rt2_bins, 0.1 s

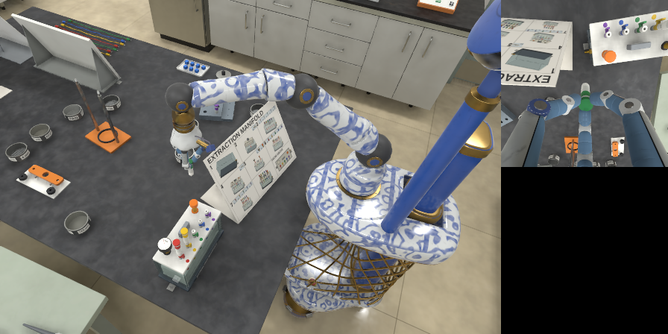R 598 235 1118, 1 -1 -100, 70 71 1, 14, tips 0 -14 146, 15 8 146, -12 8 146. Base. Camera 227 817 1924, 18 -60 -78, -94 -33 4

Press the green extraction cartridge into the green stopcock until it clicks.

0 118 144 126 128 128 132 255 128 128 128 128 128 128 128 128 128 128 128 128
